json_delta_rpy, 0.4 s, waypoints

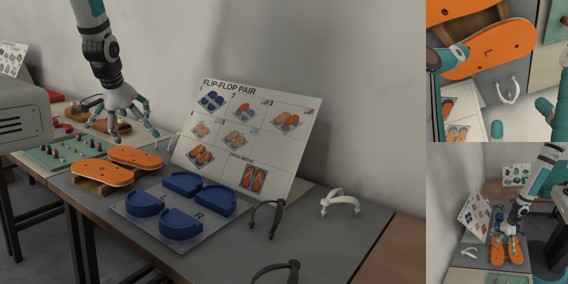R 515 259 147, 37 20 -91, 81 41 42, 107, tips 0 -62 147, 111 -36 131, 36 49 147, -36 49 147, -111 -36 131. Base. Camera -12 -563 459, 69 63 -36, 68 -73 3

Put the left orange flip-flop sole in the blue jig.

{"arm": {"position": {"x": 20.8, "y": 4.2, "z": -41.9}, "rotation": {"roll": -7.6, "pitch": 16.6, "yaw": -16.8}, "thumb": {"thumb_x": 0.0, "thumb_y": 0.0, "thumb_z": -0.1}, "index": {"index_x": 2.8, "index_y": -0.6, "index_z": -2.9}, "middle": {"middle_x": 0.7, "middle_y": 0.5, "middle_z": 0.0}, "ring": {"ring_x": -0.6, "ring_y": 0.5, "ring_z": 0.0}, "little": {"little_x": -2.7, "little_y": -0.6, "little_z": -1.8}}, "base": {"forward": 0.0, "left": -0.1, "turn_left": 0.0}}
